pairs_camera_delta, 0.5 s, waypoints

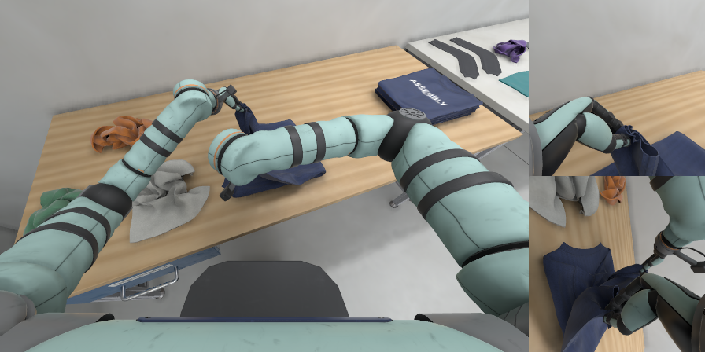R -10 -40 508, 50 29 82, -47 -70 53, 0, tips 12 26 103, 17 36 103, 3 35 103. L -77 -220 617, 61 21 77, 31 83 -47, 0, tips 12 -27 105, 17 -41 105, 3 -40 107. Base. Head 0 53. Camera 1376, 0 -52 -85

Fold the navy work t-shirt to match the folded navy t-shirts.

R: position x=+2 y=-1 z=+1 rotation rx=-0.1 ry=+0.1 rz=+0.3 thumb thumb_x=+4 thumb_y=+28 thumb_z=-13 index index_x=-3 index_y=-16 index_z=-10 middle middle_x=+1 middle_y=-7 middle_z=-4 | L: position x=+3 y=-1 z=+0 rotation rx=-0.1 ry=+0.0 rz=+0.0 grip=-1 thumb thumb_x=+5 thumb_y=-34 thumb_z=-17 index index_x=-2 index_y=+20 index_z=-11 middle middle_x=+2 middle_y=+13 middle_z=-8 | base forward=+0 left=+0 turn_left=+0.1
